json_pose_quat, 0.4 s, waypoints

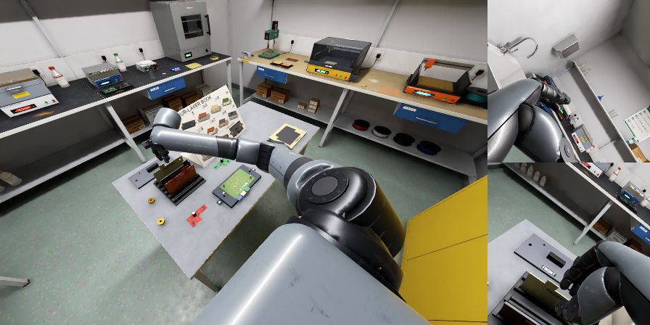R 688 -148 170, -7 6 -100, 99 15 -6, 15, tips 17 31 124, 25 62 125, 6 62 125, -13 40 67. L 298 521 451, 84 -53 15, -54 -84 1, 96, tips 17 13 122, 29 -106 123, 6 -107 125, -18 -107 121. Base. Head -44 47. Camera 108 -55 663, 49 -47 -73, -69 -72 0
{"right": {"position": [0.688, -0.148, 0.170], "rotation": [0.048, -0.650, -0.758, -0.001], "gripper": 0.015, "thumb": [0.017, 0.031, 0.124], "index": [0.025, 0.062, 0.125], "middle": [0.006, 0.062, 0.125], "ring": [-0.013, 0.040, 0.067]}, "left": {"position": [0.298, 0.521, 0.451], "rotation": [0.213, 0.627, -0.179, 0.727], "gripper": 0.096, "thumb": [0.017, 0.013, 0.122], "index": [0.029, -0.106, 0.123], "middle": [0.006, -0.107, 0.125], "ring": [-0.018, -0.107, 0.121]}, "base": [0.000, 0.000, 0.000], "head": [-0.768, 0.823]}

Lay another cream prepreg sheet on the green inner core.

{"right": {"position": [0.727, -0.119, 0.152], "rotation": [0.070, -0.660, -0.744, 0.078], "gripper": 0.014, "thumb": [0.016, 0.031, 0.124], "ring": [-0.013, 0.040, 0.066]}, "left": {"position": [0.297, 0.521, 0.451], "rotation": [0.214, 0.627, -0.180, 0.727]}}
